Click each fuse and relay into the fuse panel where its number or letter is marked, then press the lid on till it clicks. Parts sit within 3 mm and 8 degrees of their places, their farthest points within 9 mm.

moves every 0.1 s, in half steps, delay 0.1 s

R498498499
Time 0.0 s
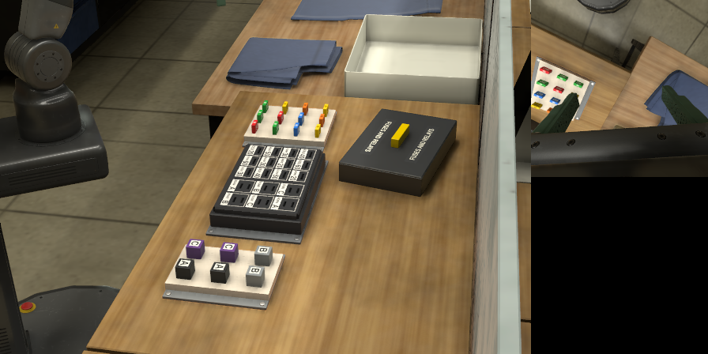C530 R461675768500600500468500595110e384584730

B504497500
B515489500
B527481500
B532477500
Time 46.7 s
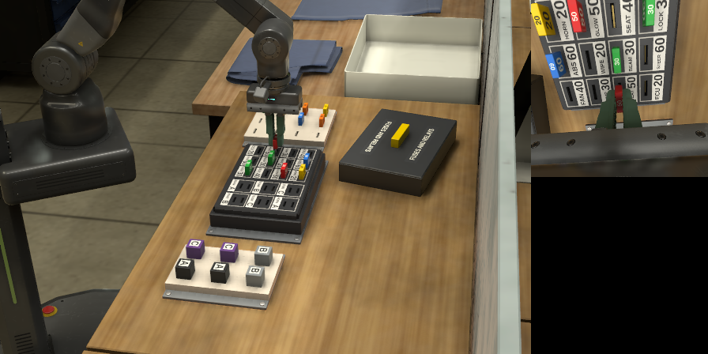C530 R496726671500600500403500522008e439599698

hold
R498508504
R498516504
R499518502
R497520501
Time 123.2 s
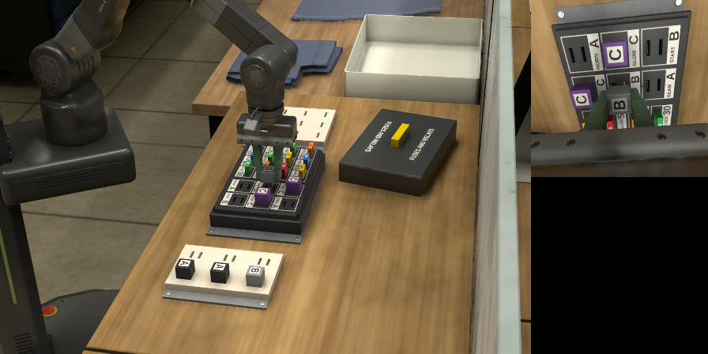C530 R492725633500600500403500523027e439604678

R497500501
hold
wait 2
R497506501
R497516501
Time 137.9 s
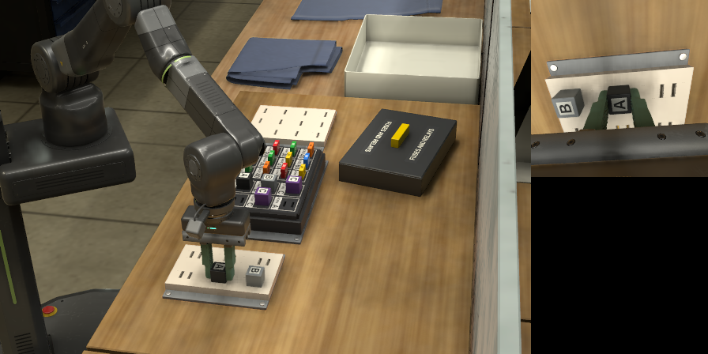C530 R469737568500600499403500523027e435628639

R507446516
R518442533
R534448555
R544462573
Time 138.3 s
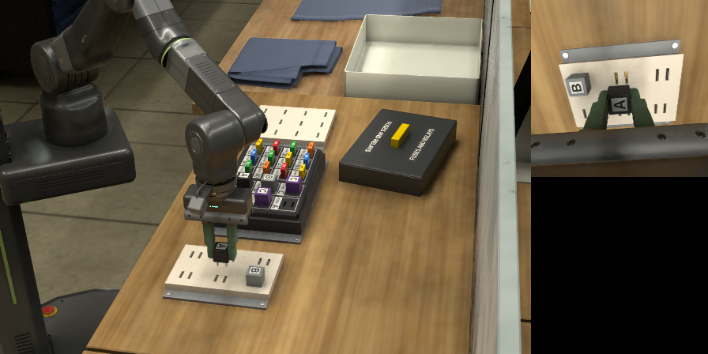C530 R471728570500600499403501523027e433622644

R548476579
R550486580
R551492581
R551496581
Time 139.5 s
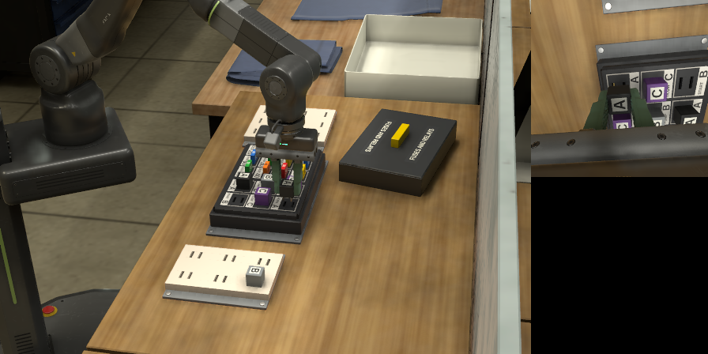C530 R501724617499600500403499523027e446613670

R497502501
hold
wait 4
R496498500
hold
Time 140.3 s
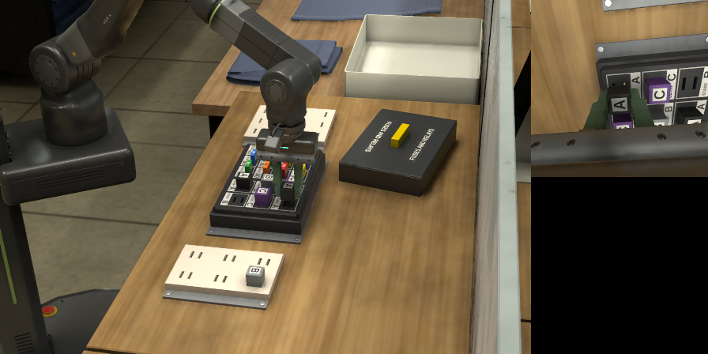C530 R501726617500600500403500523027e446614669

hold
hold
R498506504
R498516504
R499518502
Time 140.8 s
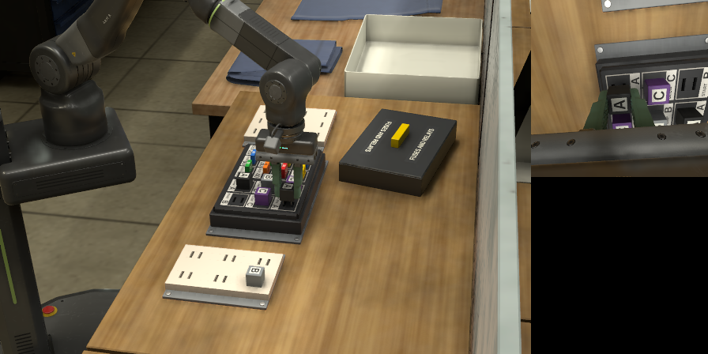C530 R501726617500600500403500523027e446614669

R497518501
R497522501
R497524501500500500500
R497528501
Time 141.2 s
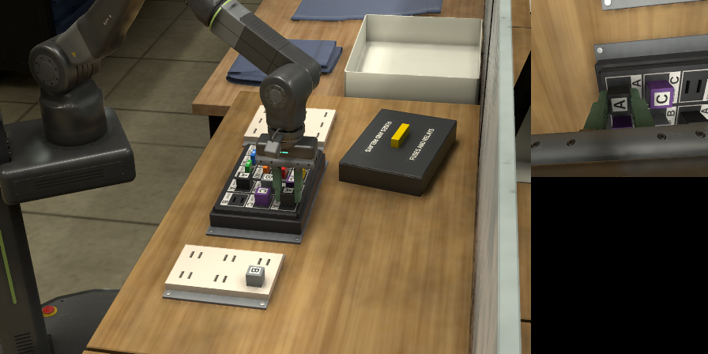C530 R501728617500600500403500522027e447615669

R498530504
R498534504
R498538504
R499540502
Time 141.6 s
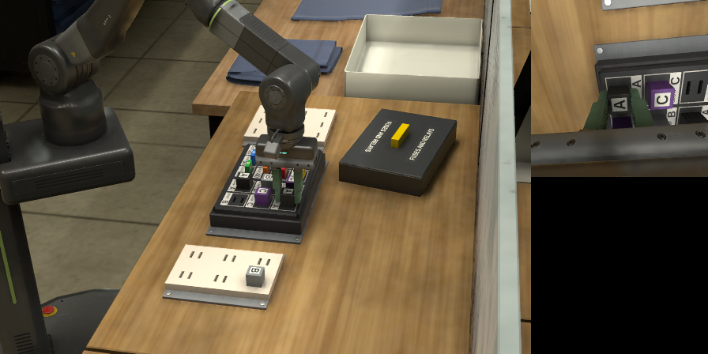C530 R501729617501600499403501522027e447615669

hold
R498516504
R498500504
R496496503
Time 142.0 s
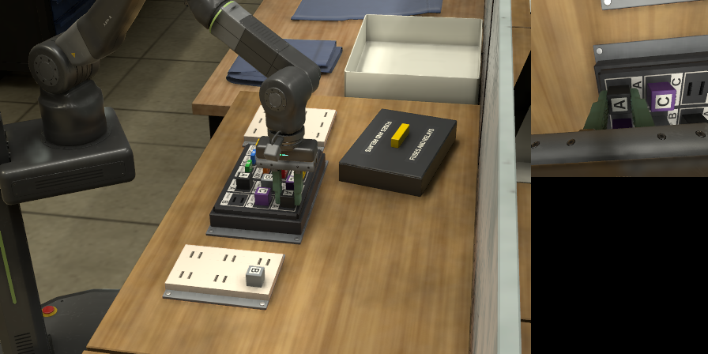C530 R501730617500600499403500522027e447616668

hold
hold
R498496504500500500512
hold
hold
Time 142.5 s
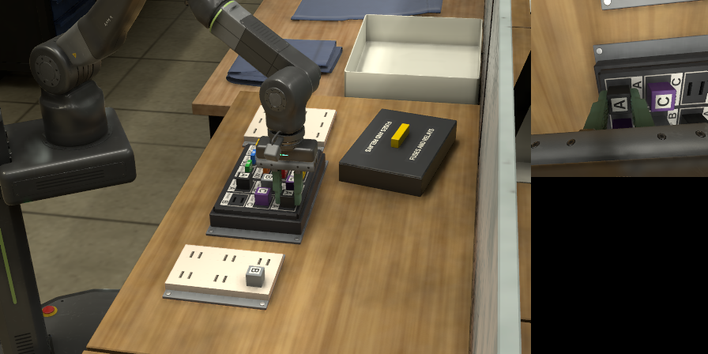C530 R501730617500600500403500522027e447615669

hold
hold
R498498499
R498490499
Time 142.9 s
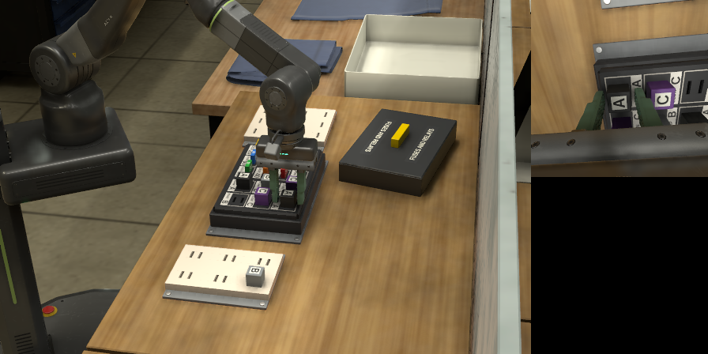C530 R501729617500600500403500522039e447615669

R497476501
R492464486
R486458460
R478466433
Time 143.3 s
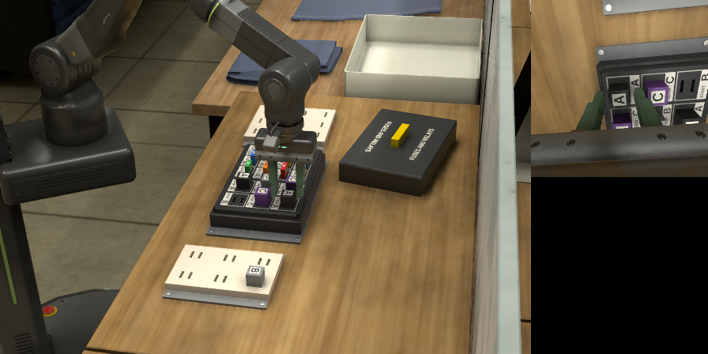C530 R500724614500600500403500522039e445613669

R470482410
R465494398
R466498397
R466500397
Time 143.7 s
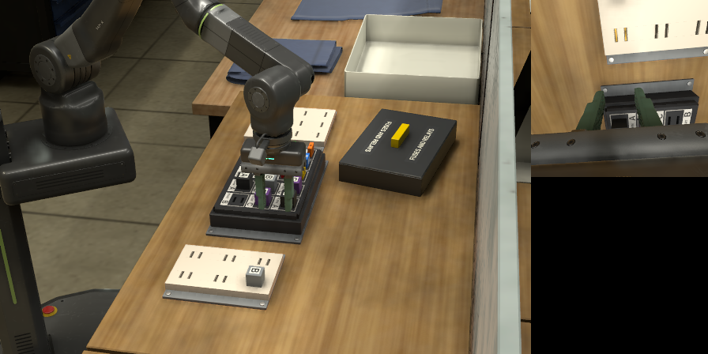C530 R494720594500600500403500522039e442617659

R466506397
R467520402
R471540408
R479554431
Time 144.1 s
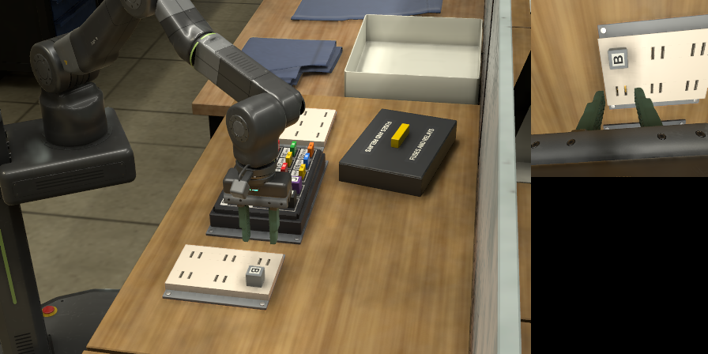C530 R487724571500600500403500522039e441627646

R489560466
R495550493
R499534502
R499516502
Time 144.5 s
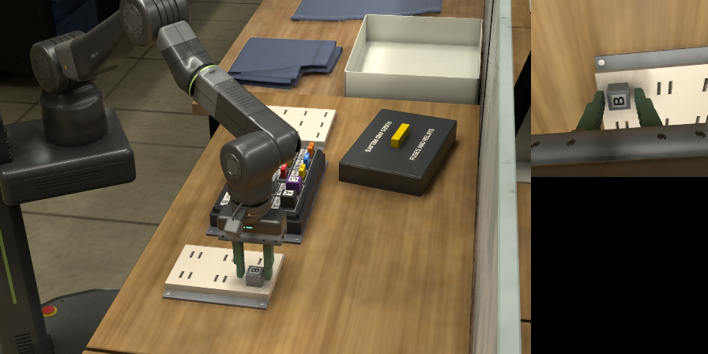C530 R485736564500600500403500522039e442638638

R499506502
hold
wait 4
R501498503
hold
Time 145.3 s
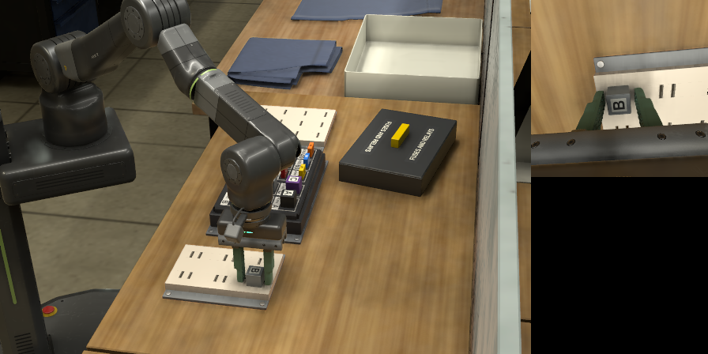C530 R485737564500600500403500522039e443639637

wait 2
R497498501500500500461
hold
R499498502
hold
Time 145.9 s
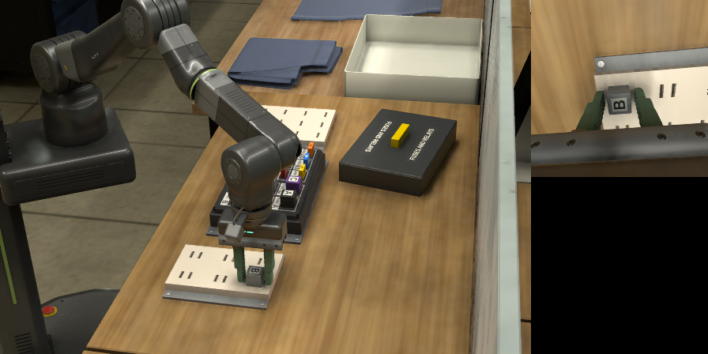C530 R485737564500600500403500522037e443639637

hold
hold
R499492502
R499478502
R498460508
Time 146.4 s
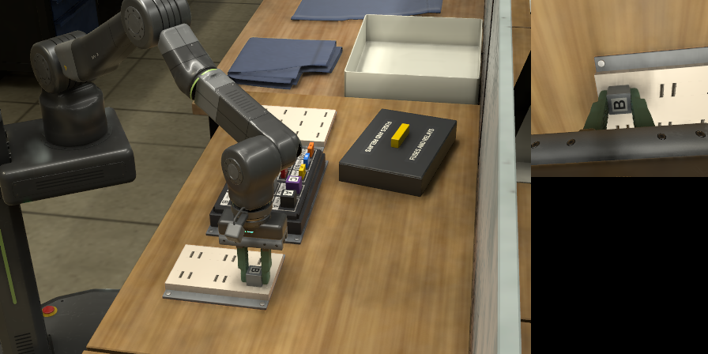C530 R485737564500600500403500522027e443639637

R494444519
R491440541
R488448567
R488462585
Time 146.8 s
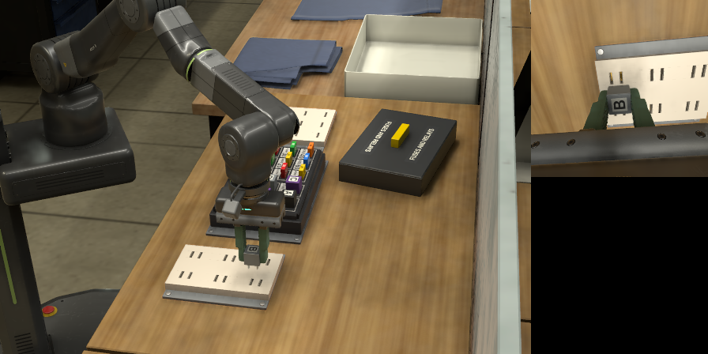C530 R484726569500600499403500522027e440630642

R485474592
R484486594
R484494596
R484498596
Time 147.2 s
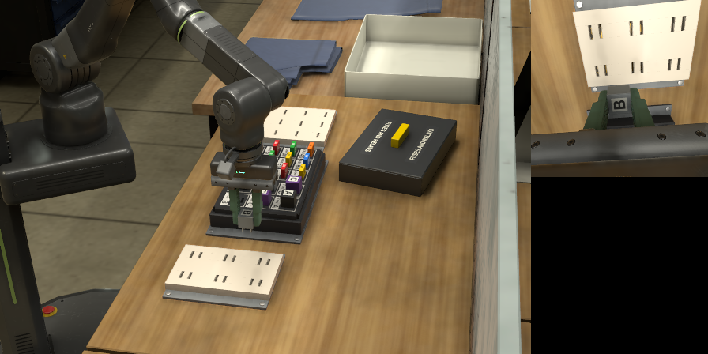C530 R482721586500600499403500522027e436615655

R485498597
R485500597
R484502596
R485510581
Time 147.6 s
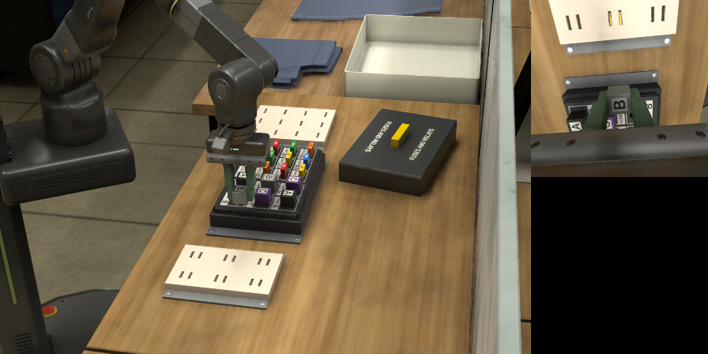C530 R479720607500600499403500523027e432605667

R490520556
R494522531
R498518512
R498510504
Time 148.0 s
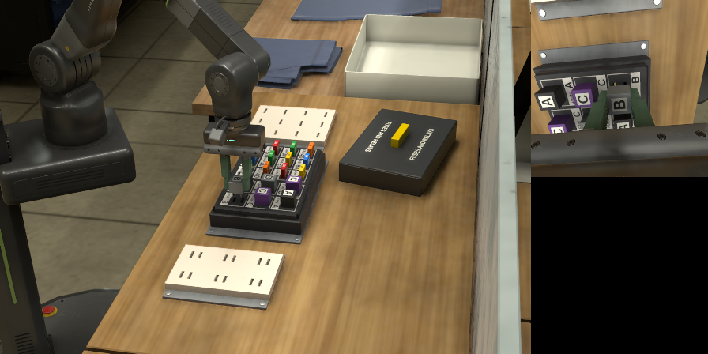C530 R476724623500600500403500523027e432602673

hold
hold
R500506500
R500514500
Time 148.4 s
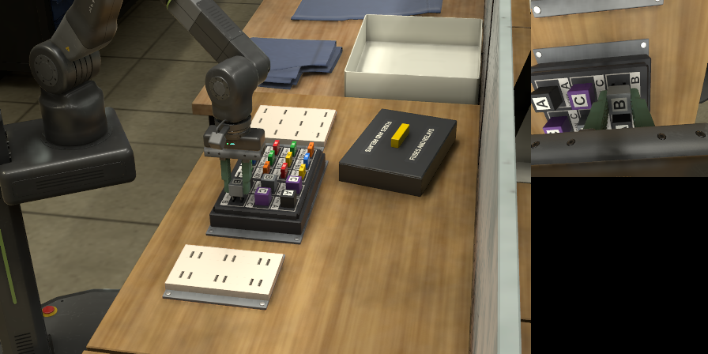C530 R476726623500600500403500523027e432602673

R500518500
R499518502
R499522502
R499524502
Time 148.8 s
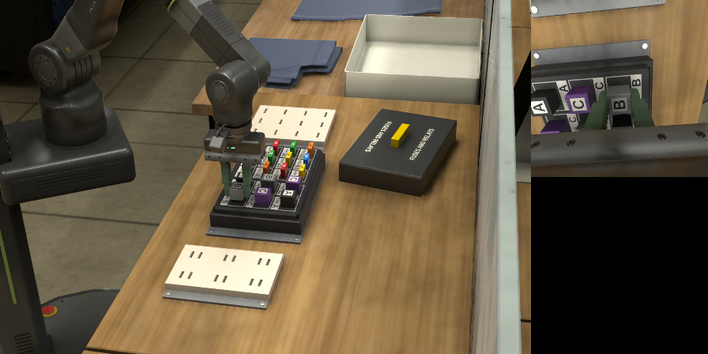C530 R476728623500600500403500522027e434603672

R499526502
R499530502
R499534502
R499538502
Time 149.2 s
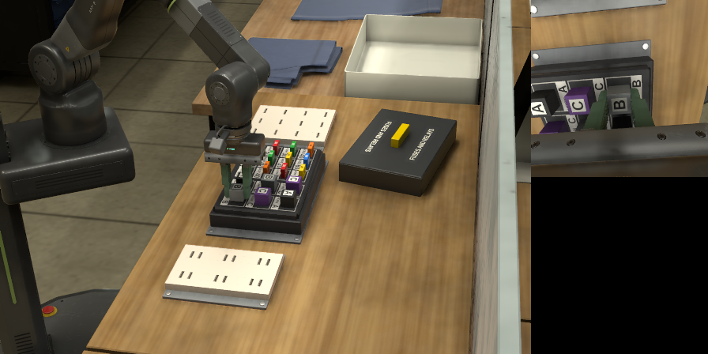C530 R476729623500600499403501522027e434604672

R499540502
hold
R499516502
R499500502
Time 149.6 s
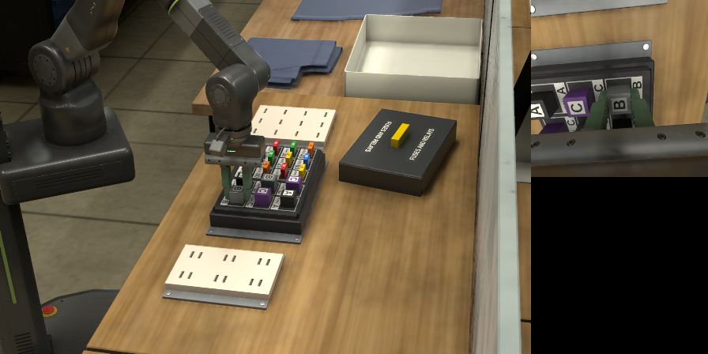C530 R476730623500600499403500522027e435604671

R499496502
hold
hold
R499496502500500500512
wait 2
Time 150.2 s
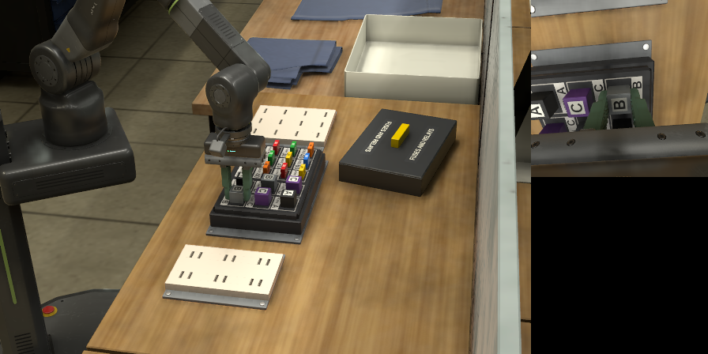C530 R476730623500600500403500522027e434604672

hold
hold
hold
R497490501
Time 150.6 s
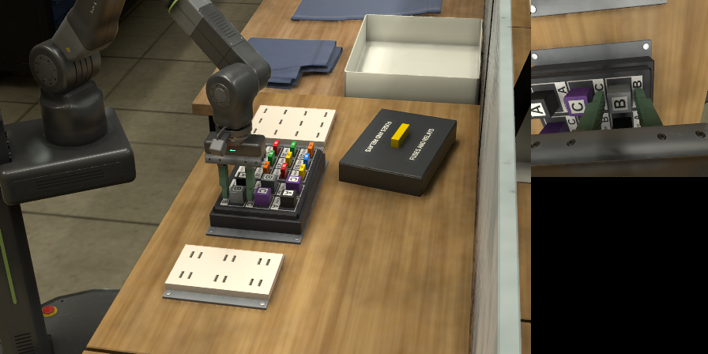C530 R476729623500600500403500522039e434604672

R497476501
R503458506500502500500
R514442512
R536444527500502500500
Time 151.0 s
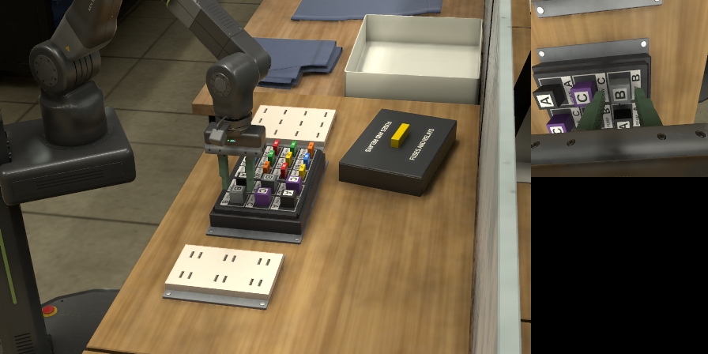C530 R477724623500600500403500523039e432602673

R564464545500504500500
R584484558500506500500
R590496561500506500500
R590498561500506500500
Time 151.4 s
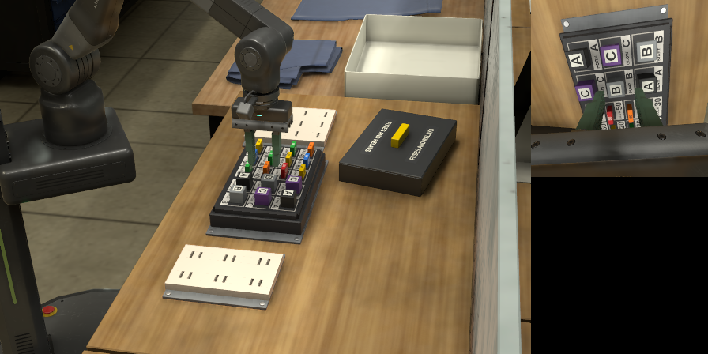C530 R490716632500600500403500526039e434600680

R589498563500506500500
R589498563501506498500
R588500560501506498500
R588500560500508500500
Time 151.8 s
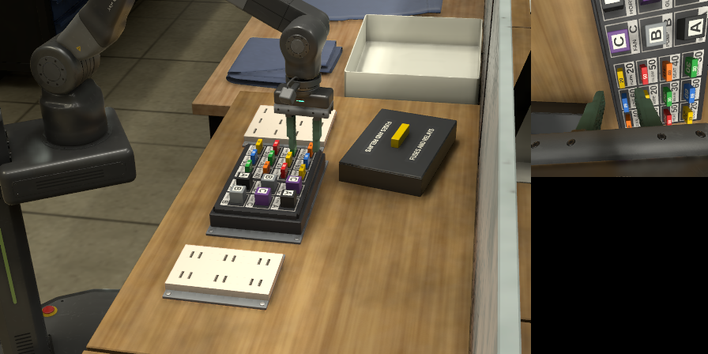C530 R513716647500600500405500531039e445606686

R587498562500508500500
R587498562501506498500
R588498560501506498500
R588498560501506498500
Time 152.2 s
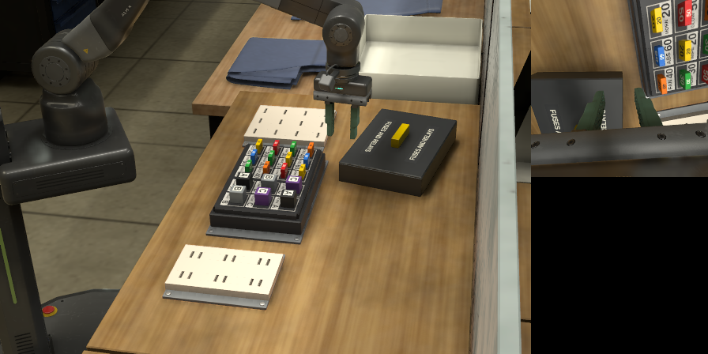C530 R530716659499600500407499535039e456614692

R587498562499506497500
R587498562499506497500
R588500560500506500500
R577510552500506500500
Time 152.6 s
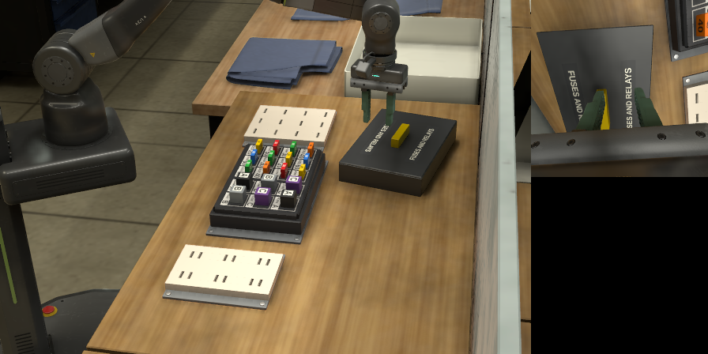C530 R553716674500600499409500540039e467626699

R556526540
R530528524501502498500
R513524509
R503514504
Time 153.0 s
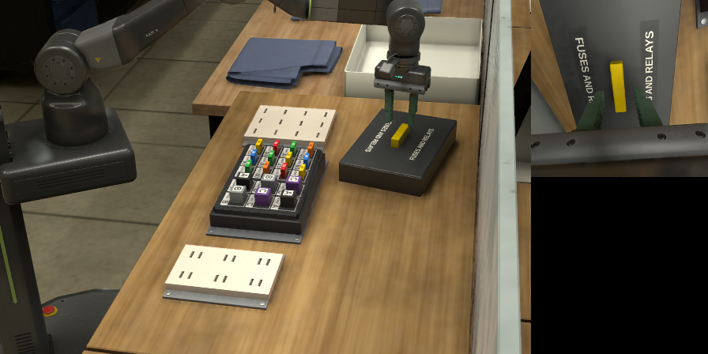C530 R564721681499600500410500543039e476641703

hold
hold
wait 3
R496498500
hold
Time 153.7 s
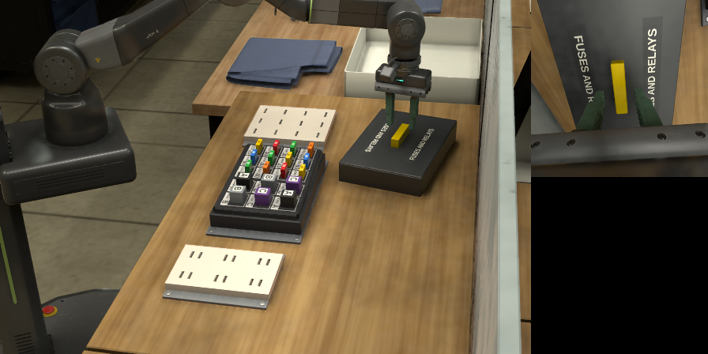C530 R565722681500600500410500543039e477643703

hold
hold
R497520501
R497540501
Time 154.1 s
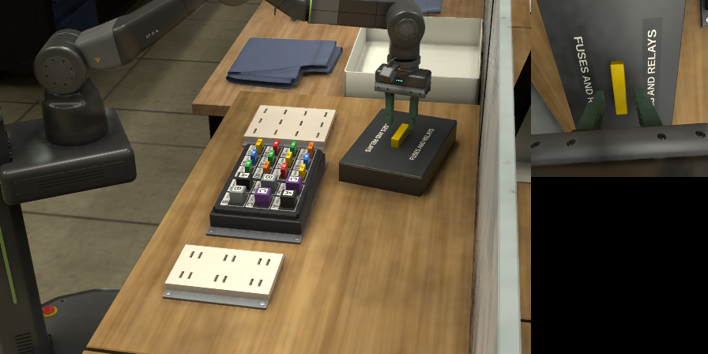C530 R564723681500600500410500543039e477642703

R497538501
R497522501
R496510503
hold
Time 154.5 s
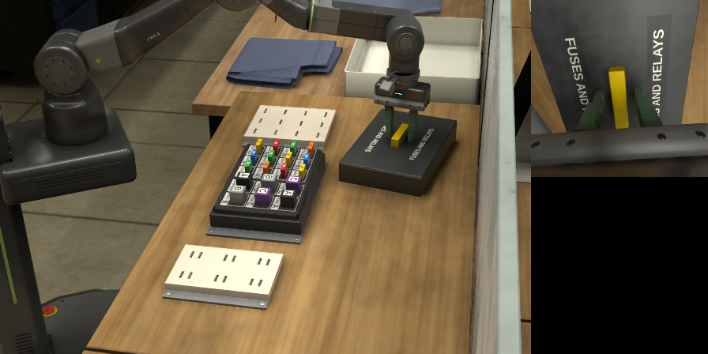C530 R564730681500600500410500543039e478645703

hold
R497498501500500500461
hold
hold
hold
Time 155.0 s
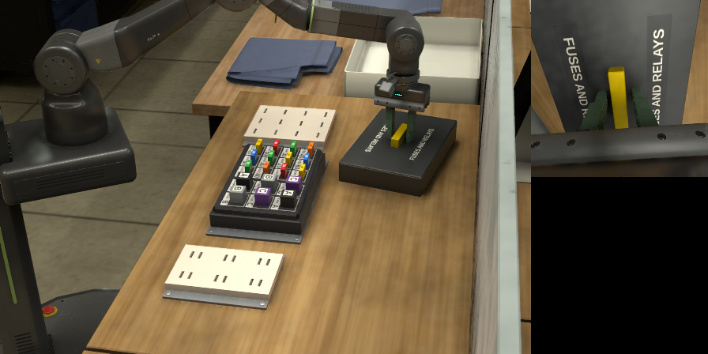C530 R564731681500600500410500543022e478645703

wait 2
R499494502
R499482502
R497466501
R490446497
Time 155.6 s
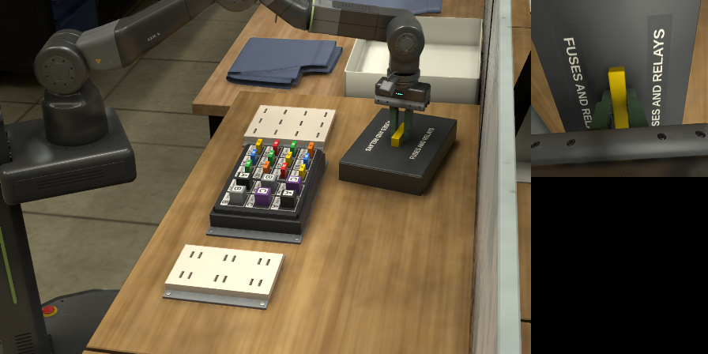C530 R564730681499600500410500543017e478645703

R479430493500498500500
R458428481500496500500
R434436470500496500500
R418450462500494500500
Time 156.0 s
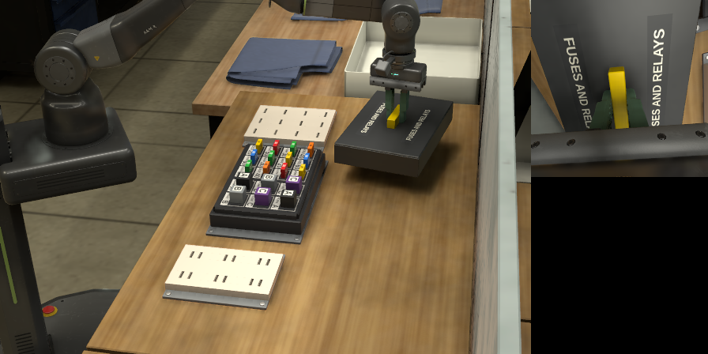C530 R560717679500600500409500542017e473635702

R413466459500492500500
R410480457500492500500
R408486456500492500500
R408490456499492502500
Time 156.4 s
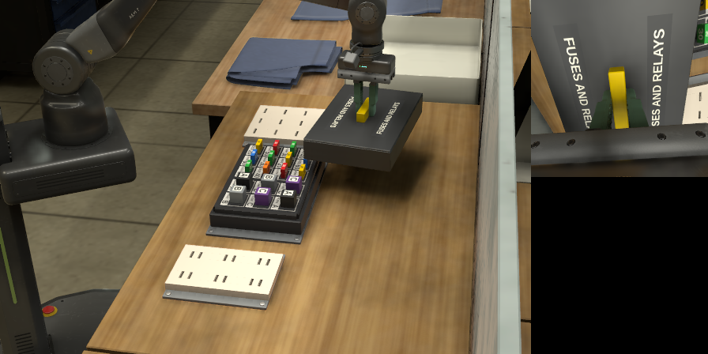C530 R541709670500600500407500536017e459617698

R407494458499494502500
R407496458500494500500
R406496455500492500500
R406498455500492500500
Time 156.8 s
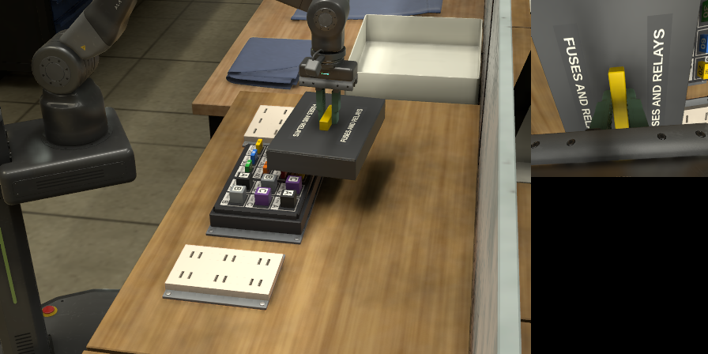C530 R521708660500600500405500531017e446606694

R408500456499492502500
R410506457499492502500
R415516460500494500500
R438528472500496500500
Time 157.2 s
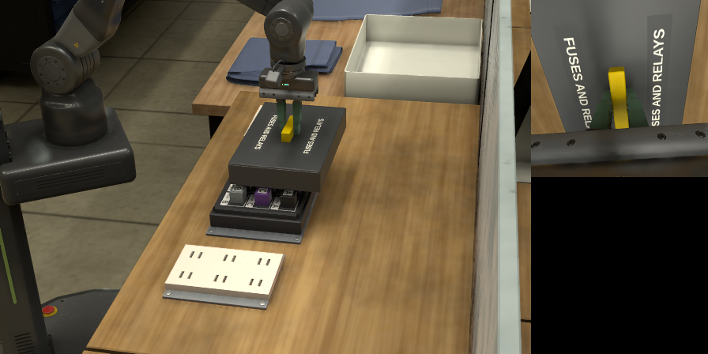C530 R501709649500600500403500525017e435599690

R467532486
R489528496
R496516500
R497506501
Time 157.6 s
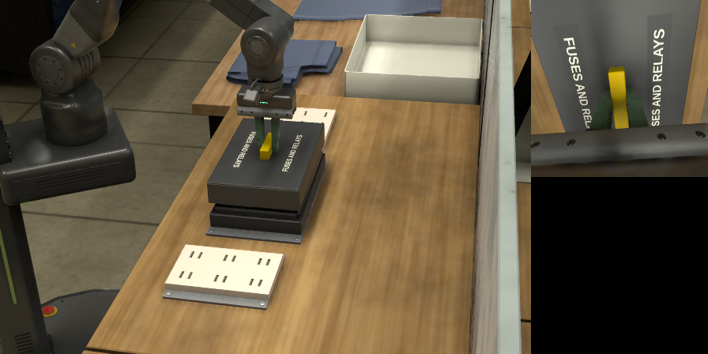C530 R492715645500600500403500523017e434598687

hold
hold
hold
R499502502
R499510502
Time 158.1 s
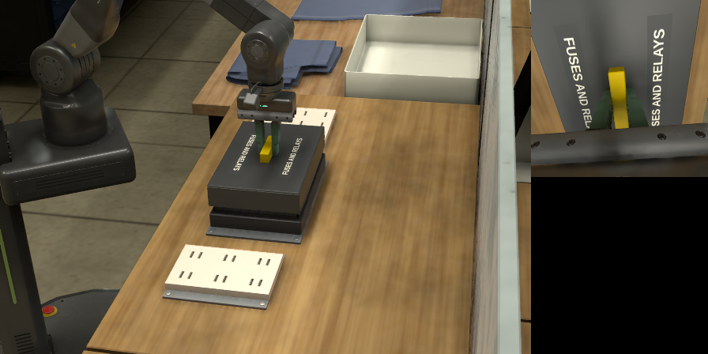C530 R492717645500600500403500523017e434599687

R499514502
R497514501
R497516501
R497518501
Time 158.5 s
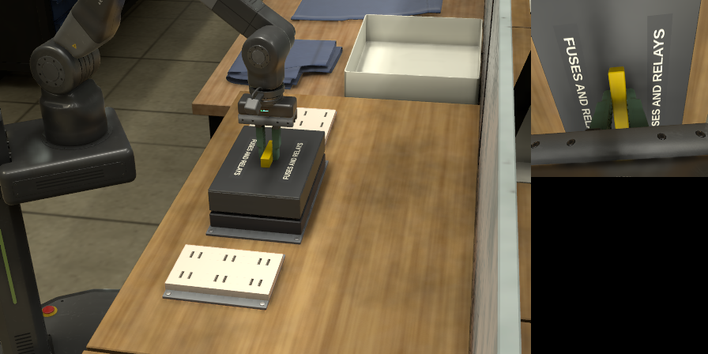C530 R492720645500600500403500523017e436600686

R499518502
R499526502
R499530502
R499536502
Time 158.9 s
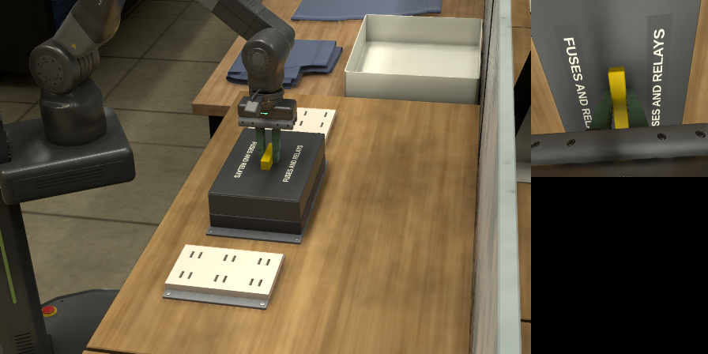C530 R492721645500600500403500523017e437601685

R499538502
R499540502
hold
hold
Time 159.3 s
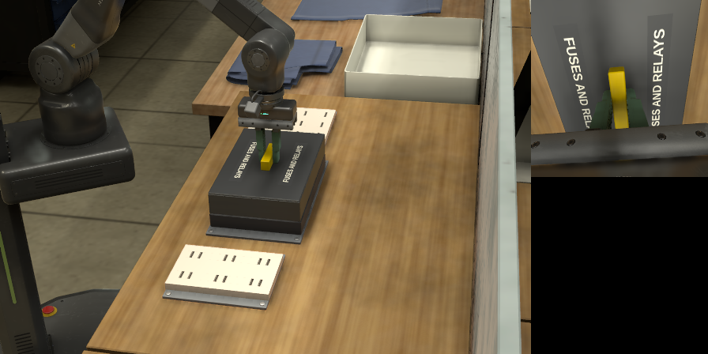C530 R492721645500600500403500523017e438601685

R499528502
R497514501
R497502501
R497494501
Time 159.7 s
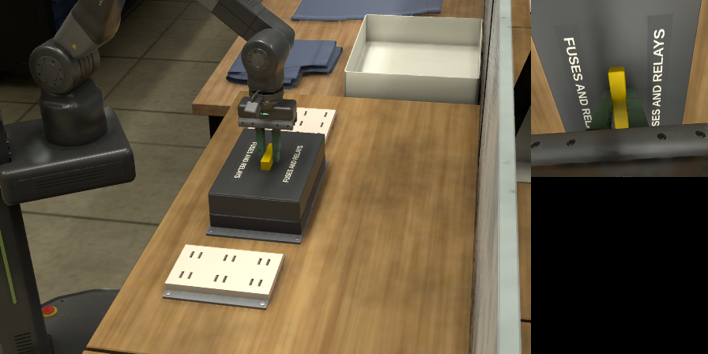C530 R492721645500600500403500523017e437601686

R497492501
hold
hold
R497492501499500502523
hold
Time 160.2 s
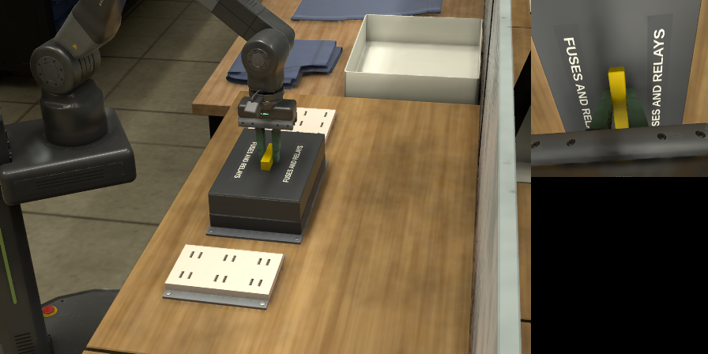C530 R492721645500600500403500523017e437600686

hold
hold
hold
hold
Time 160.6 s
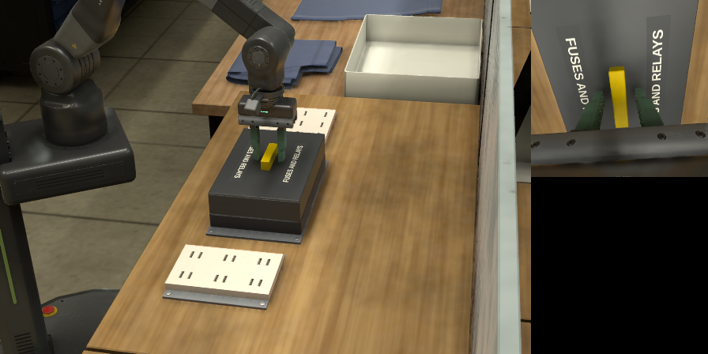C530 R492720645500600499403500523040e436600686

R499492502
R499478502
R496458503
R496440503
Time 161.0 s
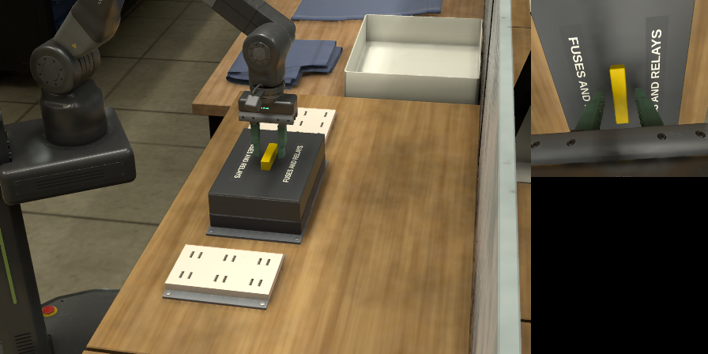C530 R492717645499600499403499523040e436599686

R497430501
R497430501
R497442501
R499458502
